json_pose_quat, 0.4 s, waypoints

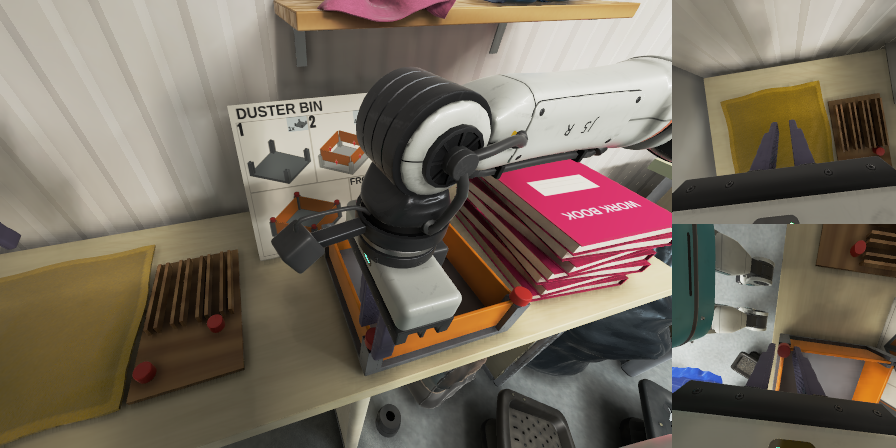R 294 -111 109, 1 0 -100, 100 2 1, 32. L 535 372 164, 25 1 -97, 2 -100 0, 20. Base. Head -15 42. Camera 151 -22 437, 72 -19 -67, -26 -97 0
{"right": {"position": [0.294, -0.111, 0.109], "rotation": [0.002, 0.701, 0.713, 0.003], "gripper": 0.032}, "left": {"position": [0.535, 0.372, 0.164], "rotation": [0.002, -0.992, -0.008, -0.127], "gripper": 0.020}, "base": [0.000, 0.000, 0.000], "head": [-0.263, 0.734]}

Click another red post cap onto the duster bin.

{"right": {"position": [0.294, -0.111, 0.115], "rotation": [0.000, 0.702, 0.712, -0.001]}, "left": {"rotation": [0.005, -0.992, -0.008, -0.127]}}
